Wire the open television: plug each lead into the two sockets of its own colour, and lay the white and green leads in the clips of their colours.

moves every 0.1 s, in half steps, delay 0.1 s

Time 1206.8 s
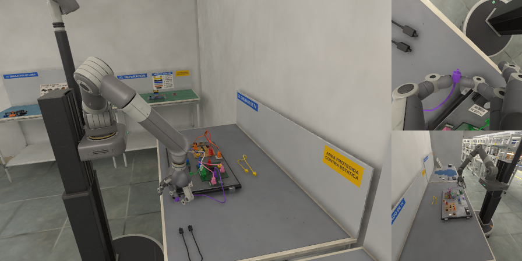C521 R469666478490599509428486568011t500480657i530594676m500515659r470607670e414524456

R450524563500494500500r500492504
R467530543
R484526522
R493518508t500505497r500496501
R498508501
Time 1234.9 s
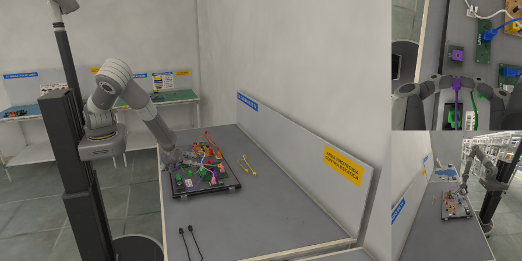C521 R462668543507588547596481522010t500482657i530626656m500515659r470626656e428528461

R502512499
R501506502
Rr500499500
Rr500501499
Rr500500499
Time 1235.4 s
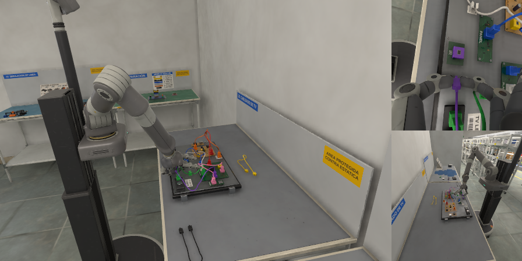C521 R463671542508587549595479521010t500482657i530626656m500515659r470627655e427531458

Rr500499500
hold
R498502501t500511495m500481490r500499502
Rt500505498m500492496r500499501
Rt500499500m500500501r500501499
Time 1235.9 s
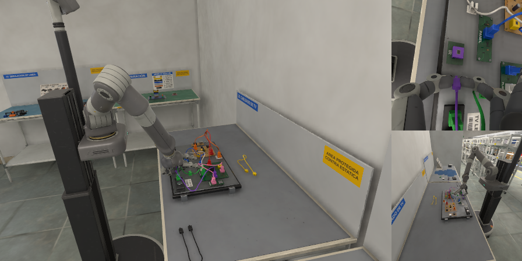C521 R463671542508587549595479521010t500482657i530626656m500515659r470627654e427531458

Rt500498500m500501500
Rt500497499m500502499
Rt500496499m500503499
Rt500494500m500507500r500499502
Ri500499501r500498502
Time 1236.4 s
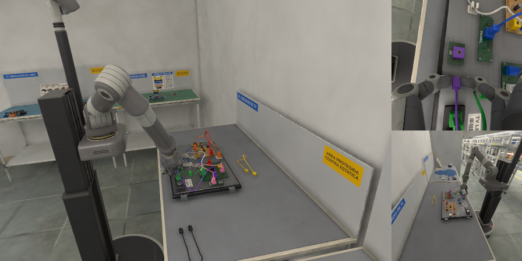C521 R463671542508587549595479521017t500478657i530626656m500518659r470628653e427531458

Rt500497501
Rr500496504
hold
Rr500496504
Rr500495505
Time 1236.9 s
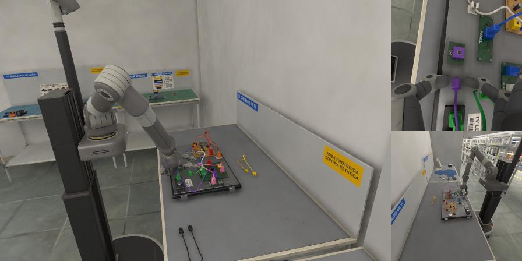C521 R463671542508587549595479521026t500474658i530625657m500524660r470627654e427531458

Rr500494505
hold
R500502500r500494505
R501502494504494499500r500494506
R504500485512490496500
R504500485510492497500r500494506
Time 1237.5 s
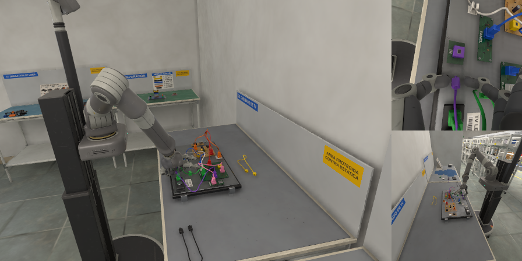C521 R463671542508585551595477523026t500474658i530625657m500524660r470625657e425533456

R502500493504496499500r500498502
R502502503r500502498
Rr500504496
Rr500502498
Rr500505495
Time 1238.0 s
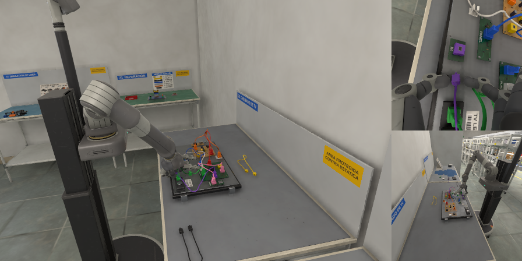C521 R463671540508584554594475525026t500475658i530625657m500524660r470621660e418541447

Rt500502500m500498500r500504496
Rt500504500m500495500
hold
Rt500504500m500495500
Rt500503500m500495500
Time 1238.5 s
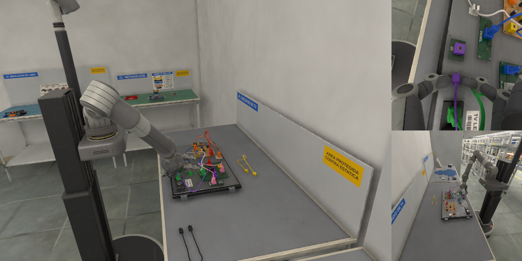C521 R463671540508584554594475525019t500478658i530625657m500520660r470620661e418542447

Rt500503500m500495500
Rt500503500m500499500
Rt500501499i500499501m500497498r500504496
Rt500503498i500496504m500493496r500501499
Rt500505497i500492507m500489495r500496503
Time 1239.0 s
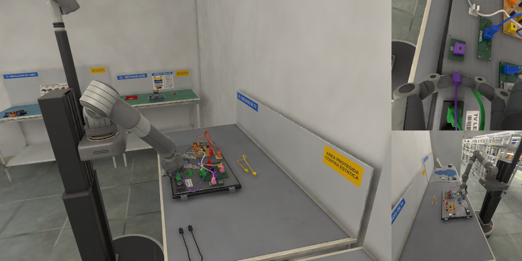C521 R463671540508584554594475525014t500480658i530625657m500517660r470620661e418542447

Ri500491507r500494505
Ri500492507r500493505
Rt500505498i500492506r500496503
Ri500492505m500490496r500496502
Ri500492505r500496503
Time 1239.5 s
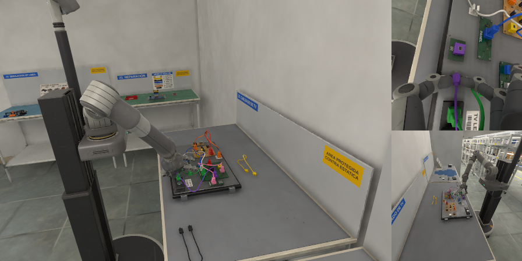C521 R463671540508584554594475525012t500481657i530613667m500515660r470611668e418542447

Rt500507497i500494504m500488494r500497502
R498490501t500514493i500495503m500478487
R498480504498500504500t500521488m500468477r500502498
R497470510495502506500t500522486m500466474r500503498
R496464515490502510500t500522486i500496502m500465474r500503498
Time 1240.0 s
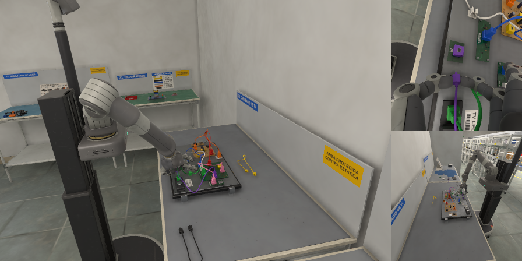C521 R463668541506584553594477525010t500482657i530604672m500515660r470605672e418540448

R494462522482506513500i500496502
R493462530474508515500i500496502
R494470532467508510500i500496502m500465473e551398630
R495482529465508504500e543412636
R494488525466508501500e535430632
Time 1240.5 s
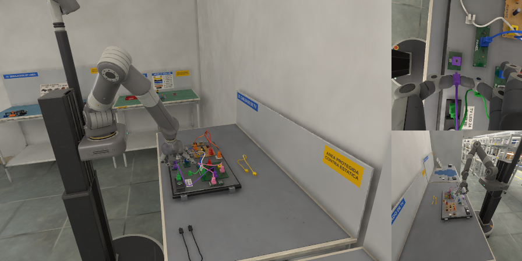C521 R461659547500595533597492522009t500482657i530599675m500515660r470606671e428517471

R495492524466508498500i500498501r500502499e529448624
R499498521465508497500e529466611
R497500520465508497500e532486591
R497504520462508496500e542506579
R497516520458510494500e562532578
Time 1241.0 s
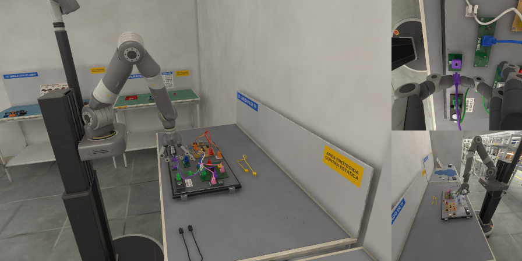C521 R460658552503600500599497516009t500482657i530597676m500515660r470608670e436505502

R500524520455510494500e573552580
R500522517462508493500e561550574
R499516508474504495500
R498508501
hold
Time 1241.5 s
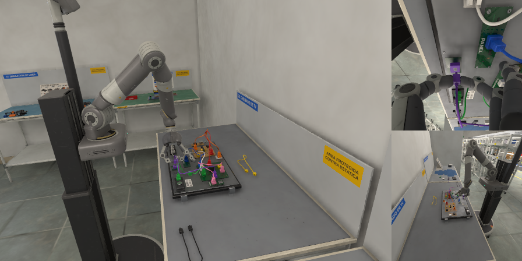C521 R460663555507595468599496510009t500482657i530597676m500515660r470608670e451515522

R499500498
hold
R498502501
R497506502500496497500
R497508502502494496500
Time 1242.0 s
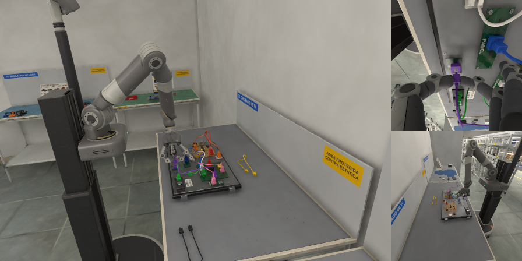C521 R460663555508594468599495511009t500482657i530597676m500515660r470608670e452515523

R496508501
R497508500
R500506497500498500500
R500506497
R499506498
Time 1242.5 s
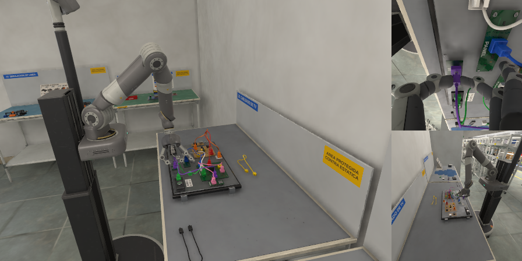C521 R460665555510595469599494514009t500482657i530597676m500515660r470608670e453516524

R499506498
R499508498
R499510498
hold
hold
R499518498
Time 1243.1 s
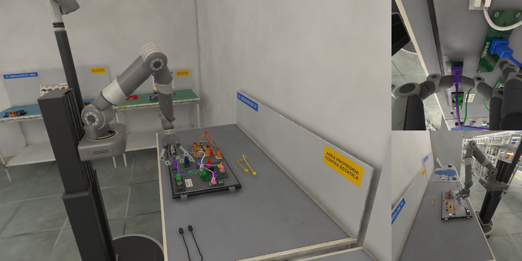C521 R460666555510595469599494514009t500483657i530597676m500515660r470608670e453517524

R499526496
R499524496
hold
hold
R500510497
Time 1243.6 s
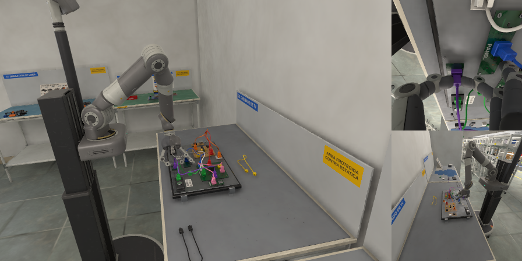C521 R460668555510595469599494514010t500483656i530597676m500516659r470608670e454518525

R499506498
R499502498
R497498500
hold
hold
Rt500516491i500499500m500472482
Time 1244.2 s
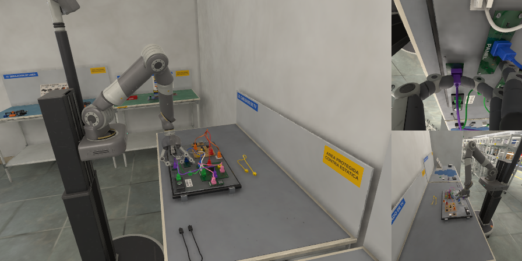C521 R460668555510595469599494514009t500483657i530596676m500515660r470608670e454518525

Rt500506497m500489495
Rt500499500i500501500m500500501
Rt500498500i500501500m500501500
R499500498t500496500m500502500
Rt500495500m500503499
Rt500493500i500513492m500506499r500508494
Rt500495501i500520487m500506499
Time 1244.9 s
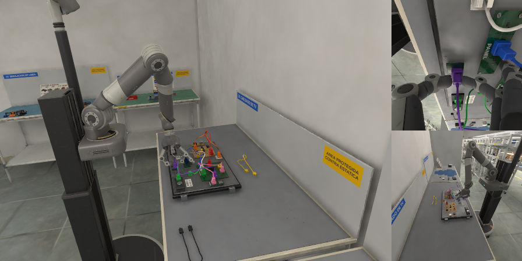C521 R460667555510595469599494514018t500479657i530597676m500519660r470608670e454518525

Rt500497501i500520487m500504500r500509493
Ri500515489m500501500r500510492
Ri500510492r500509492
Ri500507494
hold
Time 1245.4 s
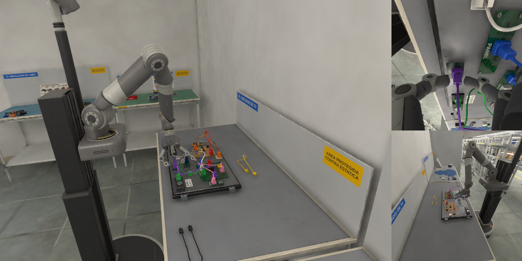C521 R460667555510595469599494514026t500475657i530621660m500524660r470622659e454518525

Rr500502498
hold
R500498500
R500486500
R500470497498500501500
R502454496495500504500
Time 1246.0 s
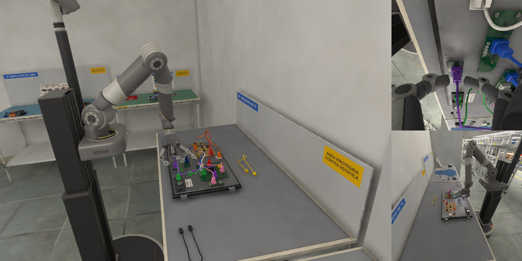C521 R460665555510594469599494514026t500475658i530624657m500524660r470624657e453517525

R502442496495500506500e466464481
R502430496e452454473
R501420494500500500500e435440474
R499408496502500496500e416432478
R504404499504500495500e404434480
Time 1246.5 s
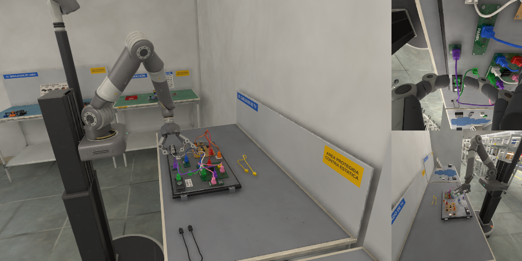C521 R460646554509594467599496514026t500475658i530624657m500524660r470624657e440504520

R520412497503500500500
R540426497502498506500
R572450498505496506500
R594472499508496504500
R610488497510494500500e543530467
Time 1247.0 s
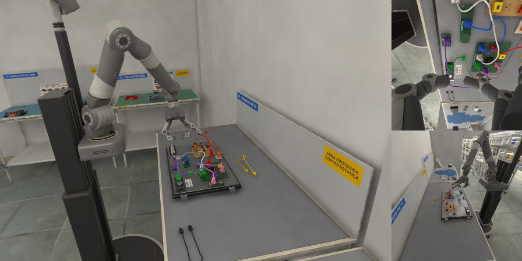C521 R471626554508596472599496516026t500475658i530624657m500524660r470624657e423493515

R620498497512492499500e553540465
R622500495512494499500i500501500e557544469
R623500497512492499500e556546475
R623502497512492499500e557552479
R620502497512492499500e558556484
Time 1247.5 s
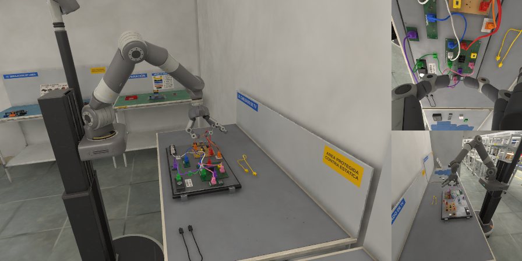C521 R505626553509598483597495523026t500475658i530625657m500524660r470624657e437504506

R622500498511492502500e558560491
R623500497511492502500e559566498
R624502499510492500500e559570505
R620504497510494500500e558574514
R612510498510494500500
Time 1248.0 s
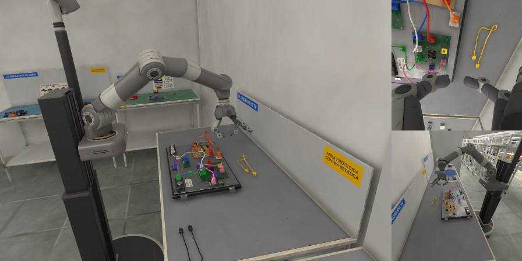C521 R538626552507600494596496529026t500475658i530625657m500524660r470624657e454522505

R602518498510494500500
R580540500507494500500
R556568501504496499500
R531594501503498498500
R514612502e522566496
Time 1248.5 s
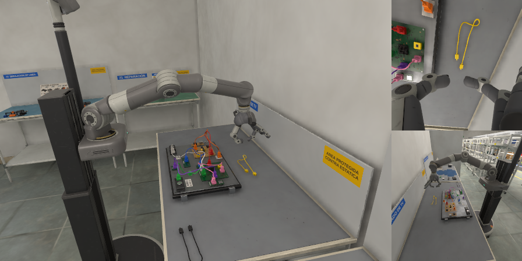C521 R560637552504600501594495533026t500475658i530625657m500524660r470624657e468544513

R504620502e520570493
R501618502502500499500
R501604502
R501584502
R500556503
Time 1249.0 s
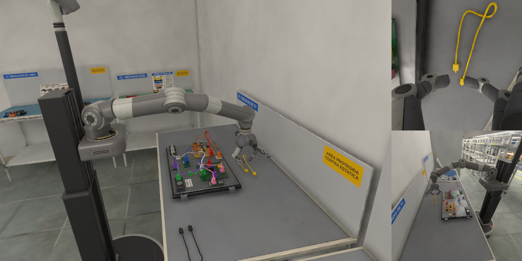C521 R562668552504600502594495534026t500475658i530625657m500524660r470624657e473563514

R501532502
R500512500
hold
hold
R500500500
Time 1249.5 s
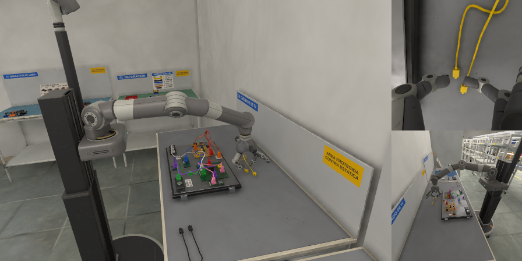C521 R562674552505600502594494534026t500475658i530625657m500524660r470624657e474568515

R500502500
R498512501500498500500
R500522503
R500528503
R500530503
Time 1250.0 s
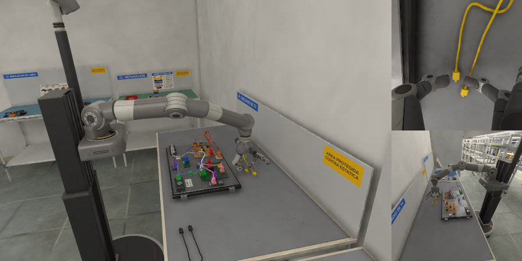C521 R562678552505600502594495535026t500475658i530625657m500524660r470624657e474570515

R501524502
R500520500
R500512500
hold
hold
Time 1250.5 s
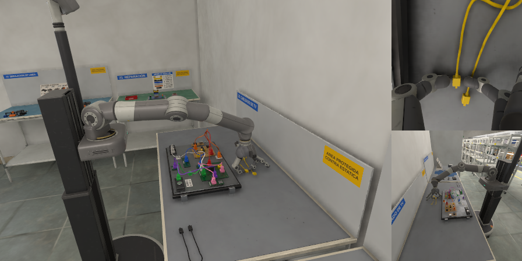C521 R561682553505600502594495535025t500475657i530625657m500524660r470624657e475574517

Rt500504501m500495500
hold
hold
Rt500503501m500495500
hold
Rt500502501m500496500
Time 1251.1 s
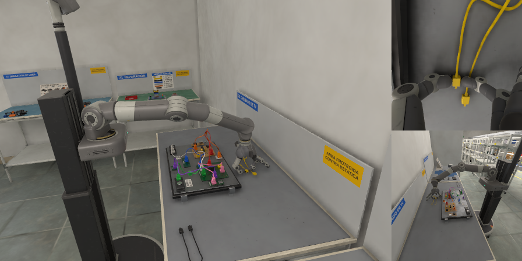C521 R562682553505600502594495535017t500479657i530625657m500519660r470624657e475574517

Rt500499501m500500501
Rt500500499i500499501m500497499r500499501
Rt500503499i500495504m500493497r500495504
Rt500505498i500493506m500490495r500493506
Ri500493506r500492506
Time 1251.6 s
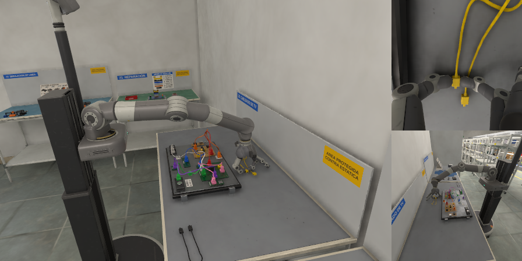C521 R562682553505600502594494535012t500480656i530622659m500515659r470622659e475574517

Ri500492506m500491496r500492506
Ri500492506r500492506
Ri500492506r500492505
Ri500492505r500492505
R499500498t500505499i500492505r500492505
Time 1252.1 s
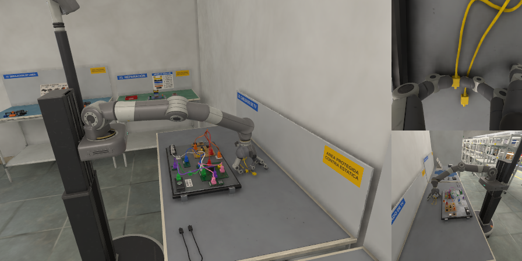C521 R562682553505600502594494535011t500480656i530612667m500515659r470611667e475574517

R499490498r500492505
R498478491i500492505m500491496r500492505
R499470476i500493504r500492505
R502468453500502500500r500492504e496484465
R504472432500504500500r500493503
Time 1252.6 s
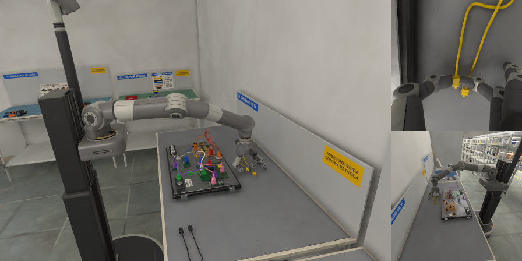C521 R562677549506600502594494535011t500481657i530602673m500515660r470601674e474570514

R506480415501504502500i500497501r500495502
R507488410501504502500
R504494406500504500500i500497501
R505498404500506500500i500496501
R500502404498506501500
